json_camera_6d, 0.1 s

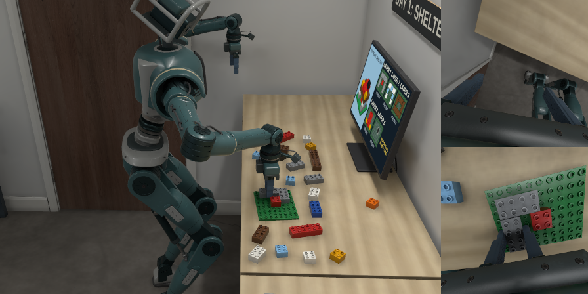R 163 147 1637, 2 89 46, 5 46 -89, 31. L 62 -369 2235, 2 88 47, 13 47 -87, 110. Base. Camera 934, -1 -88 -47
{"right": {"position": [0.163, 0.147, 1.637], "rotation": [0.999, -0.037, 0.038, 0.051, 0.463, -0.885], "gripper": 0.031}, "left": {"position": [0.062, -0.369, 2.235], "rotation": [0.992, -0.076, 0.103, 0.127, 0.469, -0.874], "gripper": 0.110}, "base": [0.000, 0.000, 0.000]}

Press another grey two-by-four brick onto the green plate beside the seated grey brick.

{"right": {"position": [0.163, 0.160, 1.644], "rotation": [0.999, -0.034, 0.040, 0.051, 0.465, -0.884], "gripper": 0.000}, "left": {"position": [0.063, -0.368, 2.235], "rotation": [0.992, -0.075, 0.104, 0.127, 0.470, -0.874], "gripper": 0.110}, "base": [0.000, 0.000, 0.000]}
